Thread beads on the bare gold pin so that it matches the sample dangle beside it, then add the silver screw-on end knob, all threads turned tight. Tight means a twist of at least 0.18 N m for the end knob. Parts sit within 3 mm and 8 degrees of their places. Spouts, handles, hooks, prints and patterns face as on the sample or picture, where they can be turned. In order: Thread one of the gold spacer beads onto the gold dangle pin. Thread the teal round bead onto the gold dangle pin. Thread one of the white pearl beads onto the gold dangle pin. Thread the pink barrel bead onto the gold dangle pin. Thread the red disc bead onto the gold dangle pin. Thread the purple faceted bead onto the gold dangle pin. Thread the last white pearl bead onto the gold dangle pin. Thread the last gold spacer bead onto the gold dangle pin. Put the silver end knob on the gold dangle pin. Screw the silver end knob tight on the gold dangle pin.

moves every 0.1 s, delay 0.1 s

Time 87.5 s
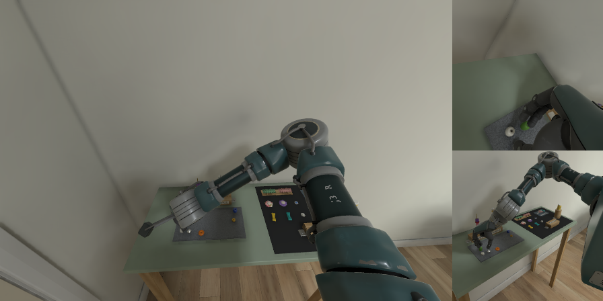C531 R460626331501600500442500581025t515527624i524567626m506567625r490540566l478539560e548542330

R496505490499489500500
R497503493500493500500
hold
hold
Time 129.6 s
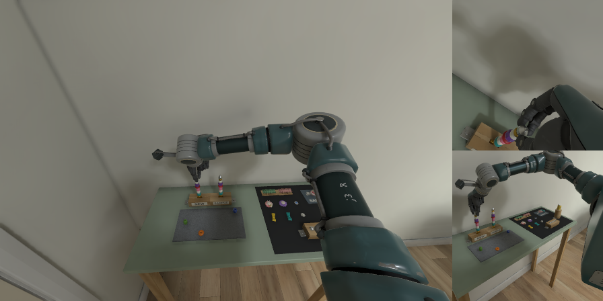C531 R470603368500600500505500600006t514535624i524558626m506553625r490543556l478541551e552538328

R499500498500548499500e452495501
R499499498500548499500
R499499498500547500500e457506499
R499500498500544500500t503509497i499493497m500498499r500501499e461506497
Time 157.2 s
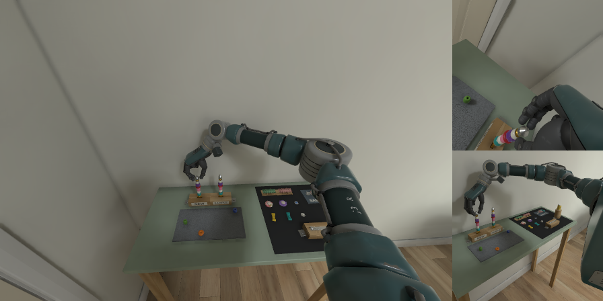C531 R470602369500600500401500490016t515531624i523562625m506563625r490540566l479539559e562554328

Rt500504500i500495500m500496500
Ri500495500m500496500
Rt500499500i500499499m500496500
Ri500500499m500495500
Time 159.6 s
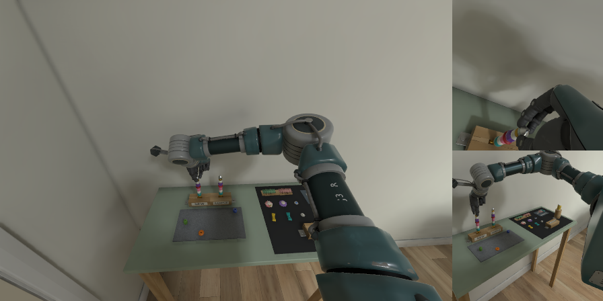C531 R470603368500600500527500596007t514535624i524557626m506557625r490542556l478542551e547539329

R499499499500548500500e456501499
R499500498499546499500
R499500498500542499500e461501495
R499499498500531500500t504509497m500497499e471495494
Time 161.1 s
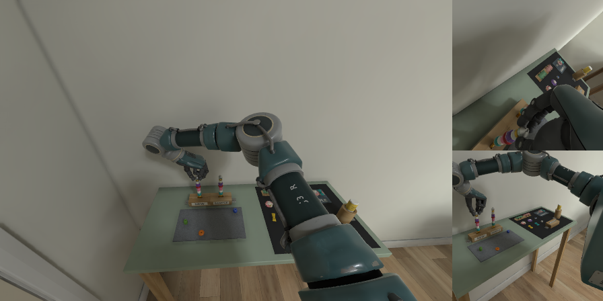C531 R470603369500600500594500535012t515532625i524559626m506559625r490543556l478542551e521538327

Ri500508499m500507500r500498504l500498504
Ri500506499l500499503
Ri500503500r500498506l501498505
Rr500500504l501500503
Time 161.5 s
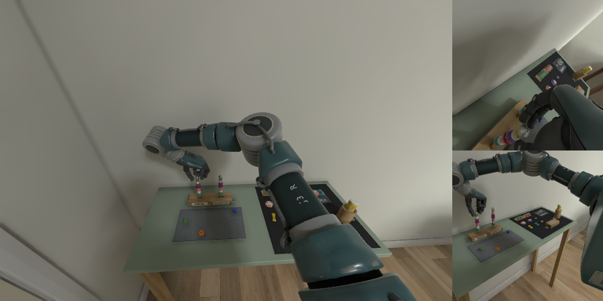C531 R470603369500600500594500535023t515528625i524566625m506566625r490541559l478540554e521538327

R499500498500495500500r500500504l500500503
R500500498501488500500r500500503l500500502
R500499499501477500500
R501499499500466500500r500500502l500500501e524489501
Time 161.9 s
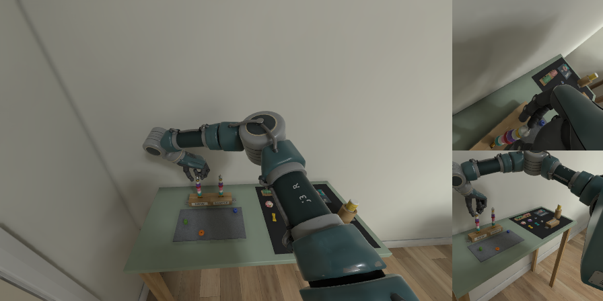C531 R470603368500600500589500546024t515527625i524567626m506566625r490541564l478540558e523538327

R500499499500458500500r500500502l501500501
R500499498500454500500
R500500498500453500500e541494499
R500500499500453500500l500499501
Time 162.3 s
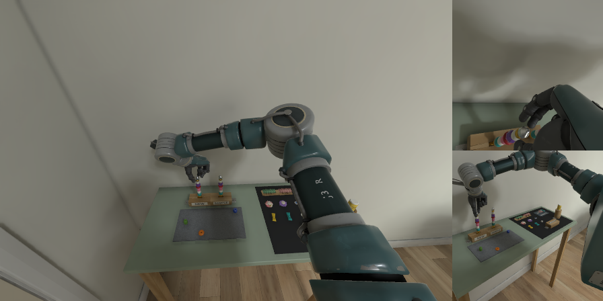C531 R470603368500600500545500589024t515527625i524567626m506566625r490541566l479540559e536533328

R500499499500453500500
R500499499500453500500e543506496
R500500499499453500500
R500499499499453500500
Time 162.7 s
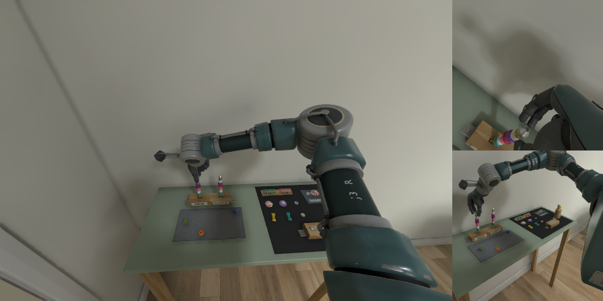C531 R470603368501600500479500598024t515527625i524567626m506566625r490541566l478539560e553534327

R500500500500455501500e528513496
R501500500500458501500
R500500500500461501500
R500499500499462500500
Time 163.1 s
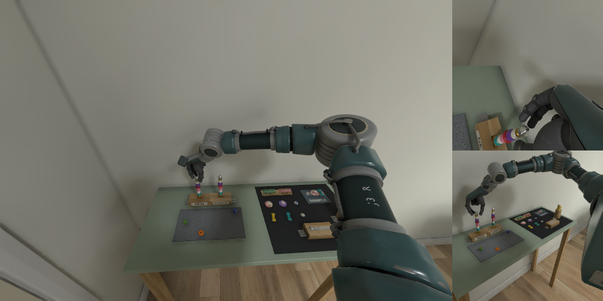C531 R471603368500600500424500566024t515527625i524567626m506566625r490541566l478539560e565538325

R500500500499461500500e502530505
R500500499500460500500
R500500499500461500500
R499499498500469500500
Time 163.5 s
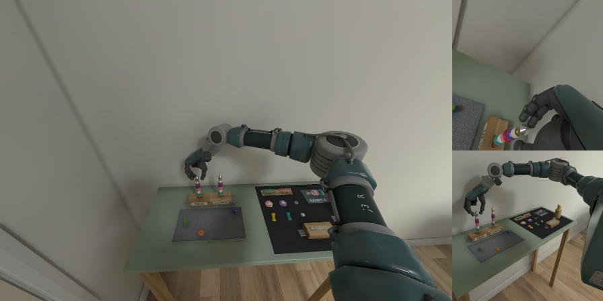C531 R471602369500600500401500516024t515527625i524567626m506566625r490541566l478539560e566548326

R499500498500480501500
R499500498500490500500
R500499499
hold
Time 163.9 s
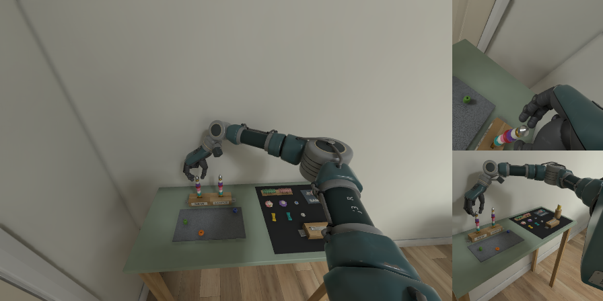C531 R471603369500600500401500490024t515527625i524567626m506566625r490541566l478539560e562553328

hold
Rt500504500i500496500m500498500
Rt500506500i500494500m500496500
Ri500494500
Rt500505500i500493500m500495501
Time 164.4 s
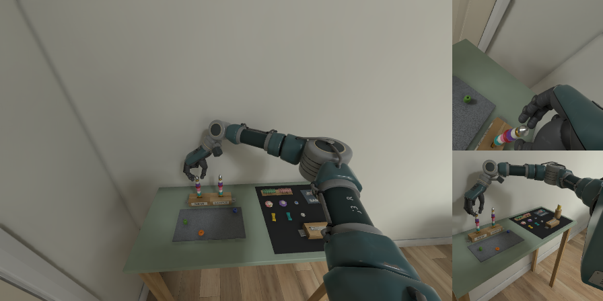C531 R471602369500600500400500490019t515530625i524564626m506564625r490541566l478539560e562553328

Rt500505500i500493500m500496500
Rt500505500i500493500m500495500
Rt500500499i499499499m500494499
Rt501500499m500497500
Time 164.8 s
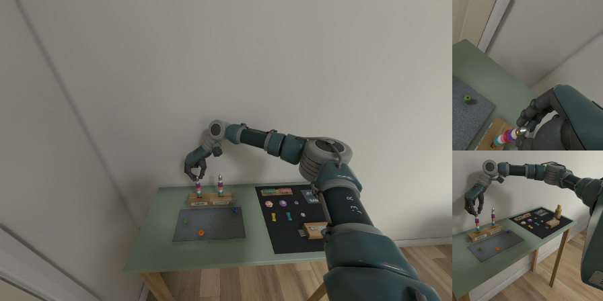C531 R471602369500600500400500490009t514534625i525558627m506559625r490541566l478539560e562553328

Rt501507498i499495498m500499499r500500499
Rt502513497i499492499m500499499r500500497l501501498
R500499498501501500500
R500499498501506500500t501510497m500497498r500500497l501500497
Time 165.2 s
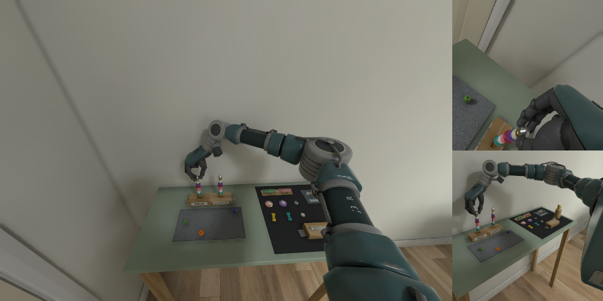C531 R471602369500600500400500490008t514535625i524557626m506558625r490541566l479539559e562553328

R500500499501513500500i498493497m500496498r500500497l500500497
R500500499500525500500r500500497
R500499499500535500500t503510497r500500497l500500498e514481493
R499499498501539500500r500500497l501501498
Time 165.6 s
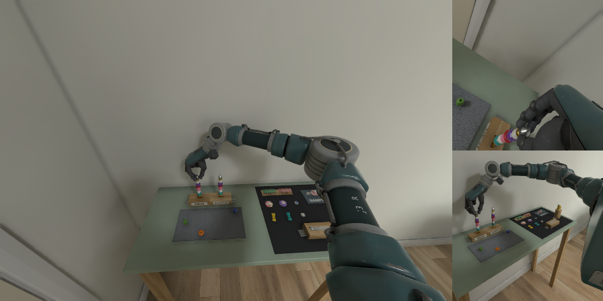C531 R471603369500600500400500510007t513535624i524555626m506558625r490541562l479540556e565551327

R499499498501539501500
R498499498500539501500t503511497r500501497l500501498
R499499498500539500500t504512497m500495498l500500498e493492501
R499499498500541500500i498493498l500500498
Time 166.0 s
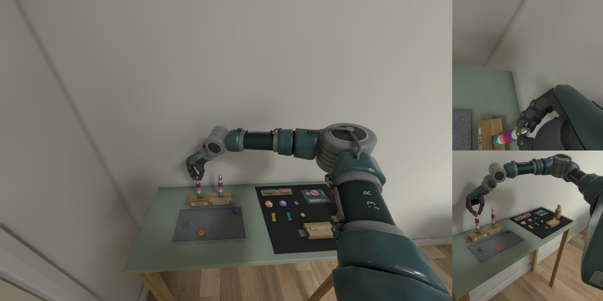C531 R471603369500600500421500561007t513535624i524556626m506558625r490541559l479540553e567542325

R499499499501544500500t504513496m500494497r499501498l500501499
R498499499501547500500i498492497l500501499
R498499498500548500500
R498499498500548500500r500501499e458493506
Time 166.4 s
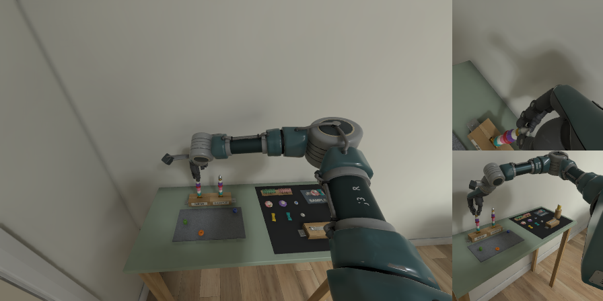C531 R470603368500600500471500596006t514536624i524556626m507558625r490542556l478541551e559540327

R499499499500548500500
R499499499500548500500e453496503
R499499498500548500500e452498501
R499499498500548499500
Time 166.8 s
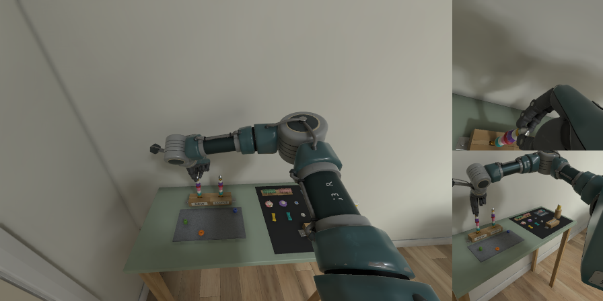C531 R470603369499600500539500592006t514536624i524556626m507558625r490543556l478541551e542538329

R499499498500545499500e459507498
R499499498499540500500e463500495
R499499498500529500500t503509497i499494498m499496498e472495494
R499498499500518500500
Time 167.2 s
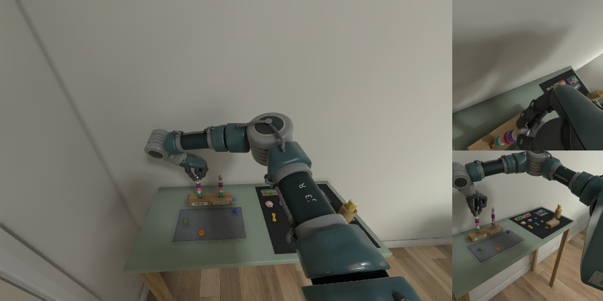C531 R470603368500600500586500550006t514536624i524556626m507558625r490543556l478541551e525538328

R500499499500509500500
hold
hold
R499499498
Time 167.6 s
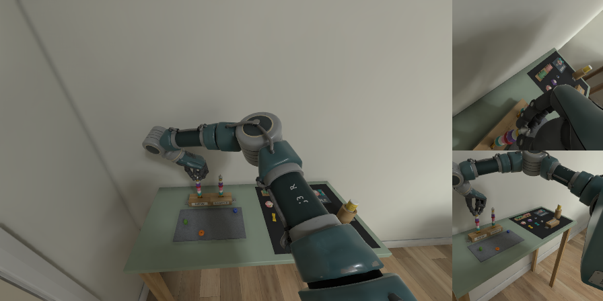C531 R470603369500600500594500534006t514536624i525556626m506558625r490543556l478541551e521538327

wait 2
Rt503509498m500497499
Rt501504499i499497499m500498499
Rt500499500i500501500m500501500
hold
Rt500499500i500502500m500502500
Rt500498500i500502500m500502500
Rt500497500i500503500m500503500
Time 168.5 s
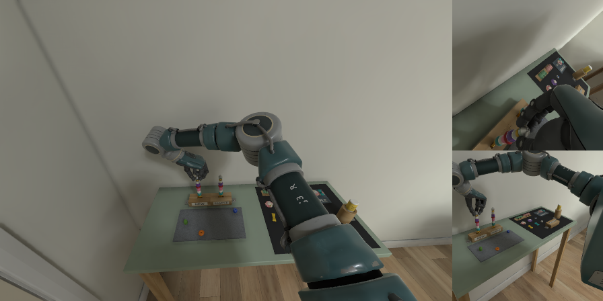C531 R470603368500600500594500535010t514534625i525558626m506560625r490543556l478541551e521538327

Rt501493500i499510499m500507500r500498503l501498502
Rt501495500i499508499r500498506l500498505
Rm500503500r500499505l501498506
Rr500500503l500499503
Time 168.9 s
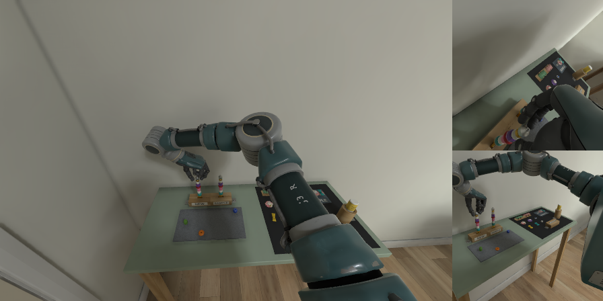C531 R470603369500600500594500535022t514528625i524565625m506566625r490541558l479540553e521538327

R500500499500496500500r500500502l500500502
R500500499500491500500i500499500m501500500r500500502l500500502
R500499499500480500500r500500502
R500499498500469500500r500500502e521490501
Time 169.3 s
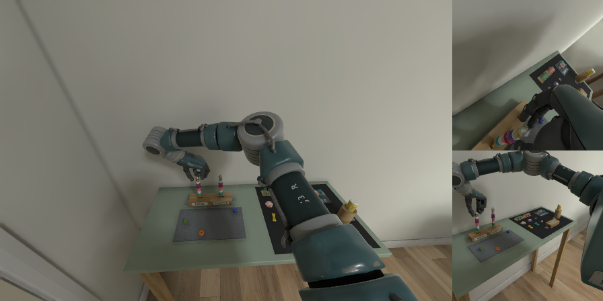C531 R470603369500600500591500540024t515527625i524567625m506566625r490541562l478539557e522538327

R500499498500460500500r500500502l501500502
R500499498500455500500r500500502e536489500
R500499499500453500500
R500499499500453500500
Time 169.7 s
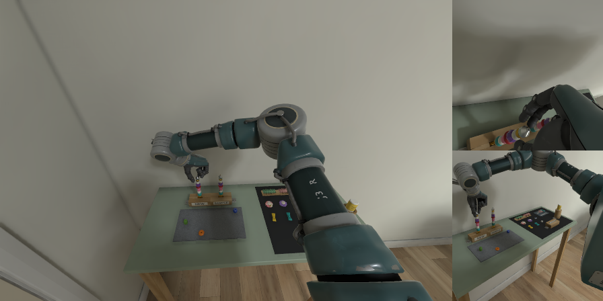C531 R470603368500600500558500582024t515527625i524566625m507566625r490541565l479539559e534533328

R500499499500453500500e544501497
R500500499500452500500
R500500499500452500500e542508495
R501500499500453500500
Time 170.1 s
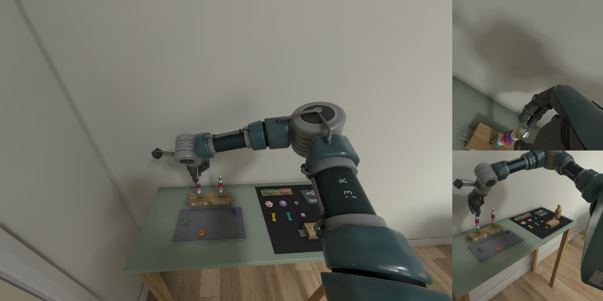C531 R470603368500600500492500600024t515527625i524566625m507566625r490541566l479539560e552533327

R501499499500455501500
R500499500500458501500e523513497
R500500500499460500500
R499500500499461500500
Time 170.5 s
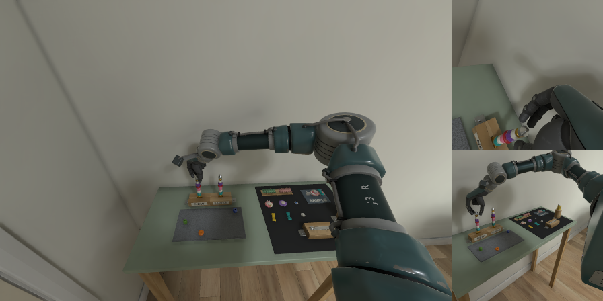C531 R470603368500600500433500574024t515527625i524566625m507566625r490541566l479539560e565538325

R499500500500461500500e506531504
R500500500500461500500
R501500499500460500500
R499499498500466501500
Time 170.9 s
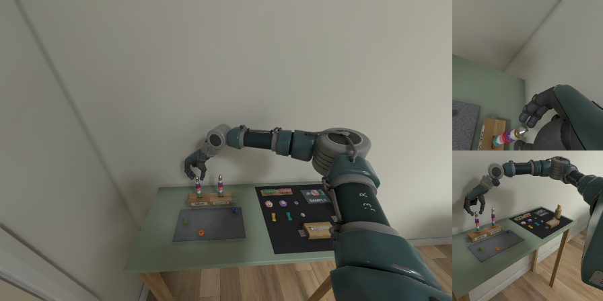C531 R470603369501600500404501527024t515527625i524566625m507566625r490541566l479539560e566548326

R499499498500476501500
R500500498500487500500
hold
hold
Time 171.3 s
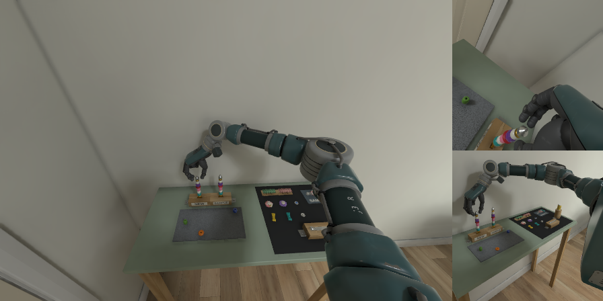C531 R470602369500600500400500490024t515527625i524566625m507566625r490541566l479539560e562554328

hold
R499499499t500505500i500497500m500497500
Rt500506500i500496500m500495500
Ri500496500
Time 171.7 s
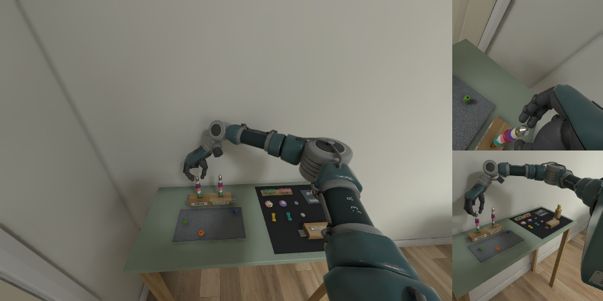C531 R471603369500600500401500490020t515529625i524565625m507565625r490541566l479539560e562554328

Rt500505500i500496500m500495500
Rt500505500i500496500m500495500
Rt500505500i500495500m500495500
Rt500500499i499500500m500495500
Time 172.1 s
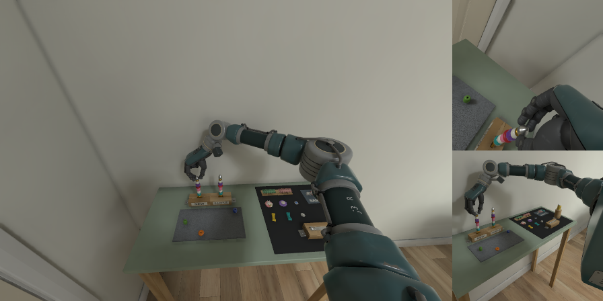C531 R471602369500600500401500490010t515534625i524560625m507559625r490541566l479539560e562554328

Rt501505498i499499499m499499499
Rt501509497i499497499m499498499r500500499l500500498
Rt501512497i499495499m499498498r500500497
R499499498500502500500t501509498l501500497
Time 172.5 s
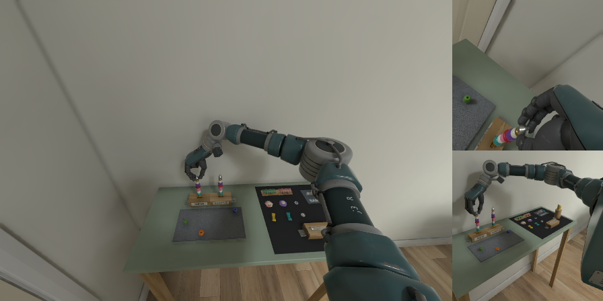C531 R471603369500600500401500490008t515536624i524561626m506558625r490541565l479539559e562554328

R499499498500507500500i499494498r500500497
R500499498501515499500r500500497l501501497
R500499499501527499500e513484494
R500499498501537500500m500497499r500500497l500500498
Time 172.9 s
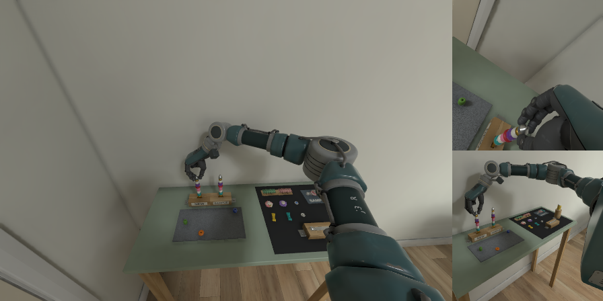C531 R471603369501600500400501506007t514537624i524560625m506557625r490541561l479539556e564552327

R499499498501539500500r500500497l500500498
R499499498500539501500t503509497l500500498
R498499498500539501500t503511497i499494498m500496498r500501497l500501498
R498499498500540500500t503509497m500497498l500501498e491493502
